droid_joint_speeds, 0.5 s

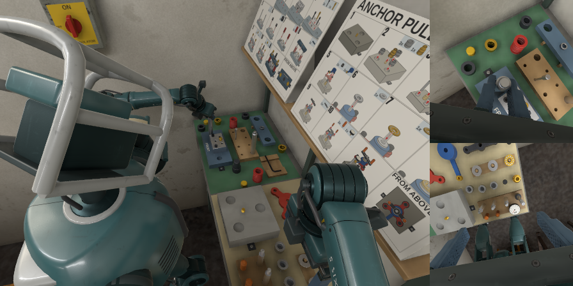R joints 116 33 -89 107 -65 98 -104, 383 -97 1122, 0 0 -100, 0 -100 0, 110. L joints 107 121 -107 127 -127 74 58, 295 572 960, 39 42 -82, 74 -67 1, 19. Torso joints 389. Base. Camera 202 -268 1605, 9 72 -69, 99 -16 -3

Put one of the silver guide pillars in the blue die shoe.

[0.00, 0.00, 0.00, 0.00, 0.00, 0.00, 0.00, 0.00, 0.03, -0.03, -0.07, -0.07, -0.03, -0.04, 0.00, 0.92, -0.001, 0.000, 0.000, 0.000]
